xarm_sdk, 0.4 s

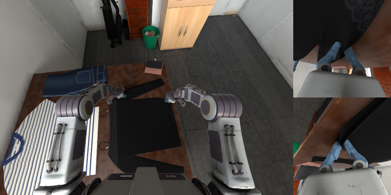R 472 -151 637, 12 32 -94, -94 35 0, 3. L 511 177 637, 20 -28 -94, 81 59 0, 6. Base. Head 0 69. Camera 217 0 1329, 36 0 -93, 0 -100 0
right.set_servo_cartesian([472.1, -151.1, 636.5, -179.7, 20.0, -110.6])
right.set_gripper_position(38)
left.set_servo_cartesian([511.2, 176.5, 636.6, -180.0, 20.3, 126.1])
left.set_gripper_position(73)
base.move(0.0, 0.0, 0.0)
head.move(0.0, 68.8)

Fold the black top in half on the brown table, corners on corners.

right.set_servo_cartesian([459.5, -151.4, 663.8, -169.5, 15.2, -100.3])
right.set_gripper_position(0)
left.set_servo_cartesian([494.4, 172.2, 689.1, -191.1, 15.9, 109.8])
left.set_gripper_position(80)
base.move(-0.1, 0.2, 0.0)
head.move(0.1, 68.8)
